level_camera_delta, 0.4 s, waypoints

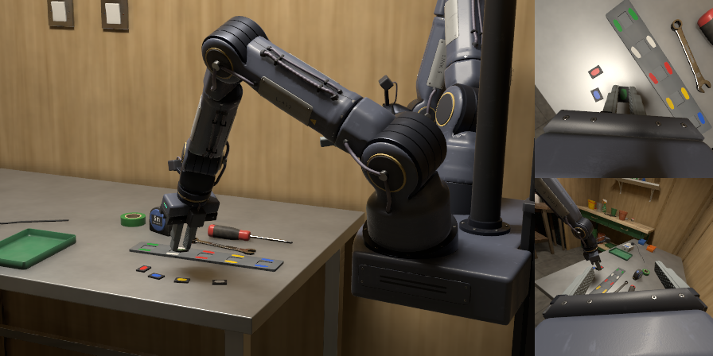R 122 377 1904, -99 12 -6, -10 -33 94, 110. L -177 606 1785, -23 92 31, 87 5 50, 19. Camera 665, 0 25 97, 100 -1 0

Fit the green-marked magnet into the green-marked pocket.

R500500500500500500500 L448507590498444509481
